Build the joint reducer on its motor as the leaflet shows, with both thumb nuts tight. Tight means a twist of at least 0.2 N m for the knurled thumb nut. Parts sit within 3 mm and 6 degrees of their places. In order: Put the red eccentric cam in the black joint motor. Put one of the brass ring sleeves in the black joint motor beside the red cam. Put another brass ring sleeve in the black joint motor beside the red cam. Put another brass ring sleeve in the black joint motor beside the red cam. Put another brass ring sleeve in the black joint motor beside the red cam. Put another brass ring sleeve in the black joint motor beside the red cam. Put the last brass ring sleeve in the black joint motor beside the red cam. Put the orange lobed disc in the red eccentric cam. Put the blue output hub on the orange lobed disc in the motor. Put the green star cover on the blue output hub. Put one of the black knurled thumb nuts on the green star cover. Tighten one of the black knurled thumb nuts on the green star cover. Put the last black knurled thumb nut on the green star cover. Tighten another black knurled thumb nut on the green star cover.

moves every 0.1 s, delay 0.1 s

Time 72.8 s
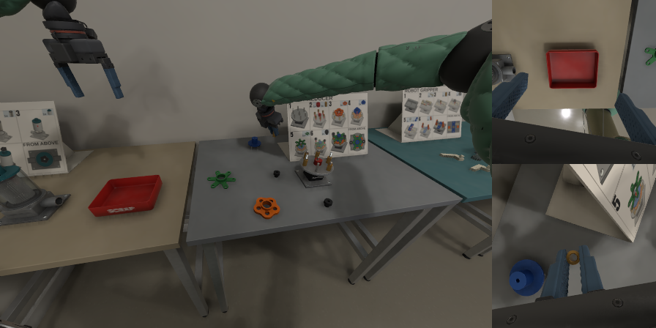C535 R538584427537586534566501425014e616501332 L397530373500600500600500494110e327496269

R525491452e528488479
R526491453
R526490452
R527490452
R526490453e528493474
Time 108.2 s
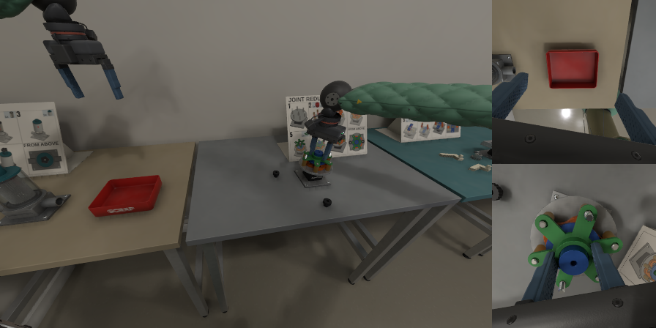C535 R570587385500600500434500575043e666525303 L396531373499600500600501494110e326496269

hold
R501499499
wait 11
R501499499500500500510
R501499499500500500509
hold
hold
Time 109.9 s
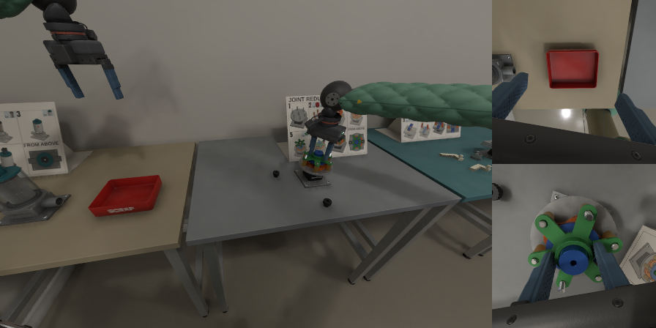C535 R570587384500600500434500575053e666525303 L396531373499600500600501494110e326496269

R501498498
R500494498
R499488498501500500492
R495483495
R489480490
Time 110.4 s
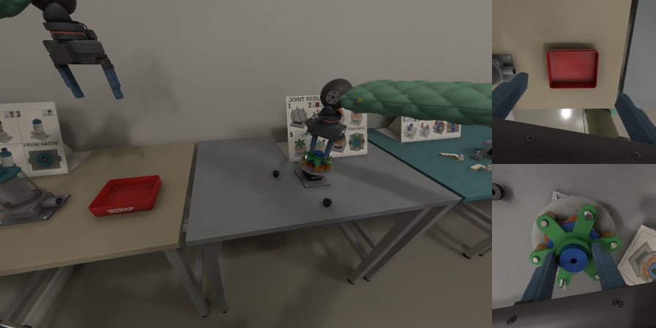C535 R569583384500600500434500575044e666523302 L396531373499600500600501494110e326496269

R487488484
R490499478
R496508470e505502494
R501514462e512506487
R507517455e517510481
